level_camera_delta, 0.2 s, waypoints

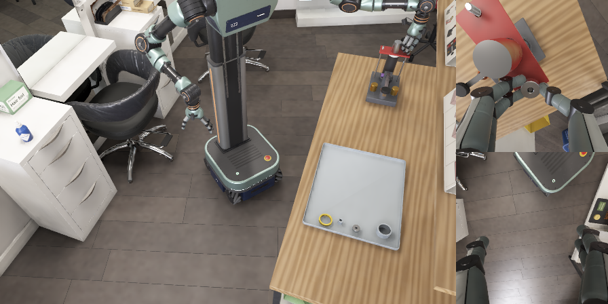R -238 1312 1266, 0 100 0, 99 0 -17, 126, tips 0 -75 146, 12 74 147, -12 74 147. L 811 1059 1488, 0 100 0, 84 0 54, 17, tips 0 17 145, 12 -17 146, -12 -17 146. Base. Camera 2129, -5 77 64, 100 6 0

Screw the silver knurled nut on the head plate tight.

R500500500500500500500t500500500i500500500m500500500 L500499500500504500501t500502500i500498500m500498500 B500500500
